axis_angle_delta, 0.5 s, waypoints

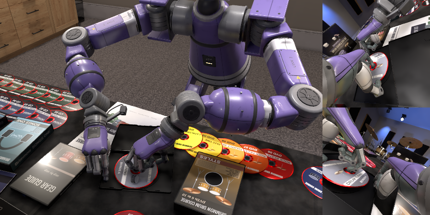R 641 -103 10, 36 31 -88, 78 42 47, 0, tips 21 44 80, 17 51 125, 6 44 74, -10 40 66. L 562 -15 7, 1 -2 -100, -66 75 -2, 29, tips 16 -17 108, 16 -79 109, 6 -43 74, -10 -40 66. Camera 1038 244 585, -75 -34 -57, -41 91 0

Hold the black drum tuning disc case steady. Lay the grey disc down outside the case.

right position: -0.2 0.2 -0.6; rotation: -0.22 0.97 0.08 0.9; thumb: 0.0 0.0 0.0; index: 0.1 -0.3 -0.2; middle: -0.1 0.0 0.0; ring: 0.0 0.0 0.0
left position: 0.4 -0.3 0.3; gripper: 3.2; thumb: -0.1 0.3 0.2; index: 0.0 -0.1 0.1; middle: 0.0 0.0 0.0; ring: 0.0 0.0 0.0
